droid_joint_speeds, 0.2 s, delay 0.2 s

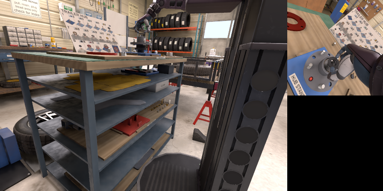R joints 67 95 -72 131 70 -52 34, 392 -313 1003, -1 3 -100, 99 15 0, 21, tips 14 16 91, 14 61 92, 6 38 54, -8 35 48, -18 35 44. Torso joints 686. Base. Camera 86 562 891, 28 -91 -30, -95 -31 5

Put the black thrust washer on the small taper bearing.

[-0.08, 0.00, -0.07, -0.08, 0.09, 0.16, -0.09, 0.93, 0.000, 0.000, 0.000, 0.000, 0.000, 0.000, 0.000, 0.000, 0.000, 0.000, 0.000, 0.000, 0.000, 0.000, 0.000, 0.000, 0.000, 0.000, 0.00]
